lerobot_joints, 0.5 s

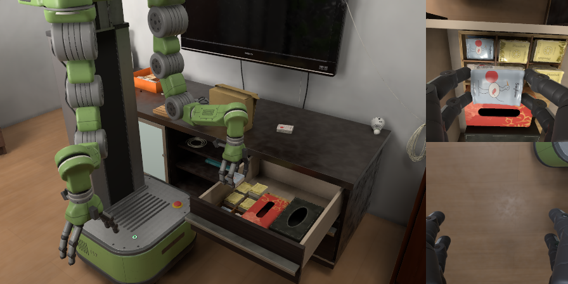R joints 42 -10 18 108 111 158 -21, 318 -415 545, 0 0 -100, 0 100 0, 126, tips 18 -74 147, 18 74 147, -18 74 147, -18 -74 147. L joints -10 -7 20 94 128 137 50, 429 135 503, 0 1 -100, -2 100 1, 63, tips 18 39 147, 18 -40 147, -18 -40 147, -18 39 147. Torso joints 434. Base. Camera 1052 -840 1271, -52 71 -47, 80 59 0
{"right_j1.pos": 42.4, "right_j2.pos": -9.6, "right_j3.pos": 18.2, "right_j4.pos": 107.8, "right_j5.pos": 111.1, "right_j6.pos": 158.1, "right_j7.pos": -21.3, "right_grip.pos": 100, "right_thumb_x.pos": 18.4, "right_thumb_y.pos": -73.8, "right_thumb_z.pos": 146.7, "right_index_x.pos": 18.4, "right_index_y.pos": 73.7, "right_index_z.pos": 146.7, "right_middle_x.pos": -18.4, "right_middle_y.pos": 73.7, "right_middle_z.pos": 146.7, "right_ring_x.pos": -18.4, "right_ring_y.pos": -73.7, "right_ring_z.pos": 146.7, "left_j1.pos": -10.4, "left_j2.pos": -7.4, "left_j3.pos": 20.3, "left_j4.pos": 94.5, "left_j5.pos": 127.9, "left_j6.pos": 136.7, "left_j7.pos": 50.0, "left_grip.pos": 50, "left_thumb_x.pos": 18.4, "left_thumb_y.pos": 39.5, "left_thumb_z.pos": 146.7, "left_index_x.pos": 18.4, "left_index_y.pos": -39.7, "left_index_z.pos": 146.9, "left_middle_x.pos": -18.4, "left_middle_y.pos": -39.7, "left_middle_z.pos": 147.0, "left_ring_x.pos": -18.4, "left_ring_y.pos": 39.4, "left_ring_z.pos": 146.9, "t1.pos": 433.6, "forward.pos": 0.0, "left.pos": 0.0, "turn_left.pos": 0.0}

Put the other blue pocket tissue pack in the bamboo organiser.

{"right_j1.pos": 42.4, "right_j2.pos": -9.6, "right_j3.pos": 18.2, "right_j4.pos": 107.8, "right_j5.pos": 111.2, "right_j6.pos": 158.1, "right_j7.pos": -21.3, "right_grip.pos": 100, "right_thumb_x.pos": 18.4, "right_thumb_y.pos": -73.8, "right_thumb_z.pos": 146.7, "right_index_x.pos": 18.4, "right_index_y.pos": 73.6, "right_index_z.pos": 146.7, "right_middle_x.pos": -18.4, "right_middle_y.pos": 73.6, "right_middle_z.pos": 146.7, "right_ring_x.pos": -18.4, "right_ring_y.pos": -73.6, "right_ring_z.pos": 146.7, "left_j1.pos": -17.7, "left_j2.pos": -7.9, "left_j3.pos": 18.4, "left_j4.pos": 95.7, "left_j5.pos": 130.1, "left_j6.pos": 134.5, "left_j7.pos": 58.0, "left_grip.pos": 48, "left_thumb_x.pos": 18.4, "left_thumb_y.pos": 38.8, "left_thumb_z.pos": 146.7, "left_index_x.pos": 18.4, "left_index_y.pos": -38.5, "left_index_z.pos": 146.8, "left_middle_x.pos": -18.4, "left_middle_y.pos": -38.6, "left_middle_z.pos": 146.9, "left_ring_x.pos": -18.4, "left_ring_y.pos": 38.2, "left_ring_z.pos": 146.8, "t1.pos": 433.6, "forward.pos": 0.0, "left.pos": 0.0, "turn_left.pos": 0.0}
